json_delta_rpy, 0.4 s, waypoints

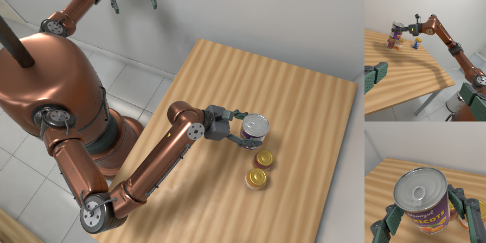R 771 -485 217, 79 -24 -57, -22 -97 10, 83. L 533 92 355, -1 -97 -24, -96 -5 27, 138. Camera 560 -690 917, 0 42 -91, 94 -30 -14

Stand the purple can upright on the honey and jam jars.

{"right": {"position": {"x": 9.5, "y": -84.1, "z": -6.6}, "rotation": {"roll": -0.9, "pitch": -0.1, "yaw": -6.0}, "grip": 0.54}, "left": {"position": {"x": -0.4, "y": 0.4, "z": 0.1}, "rotation": {"roll": 0.0, "pitch": 0.0, "yaw": -0.1}}}
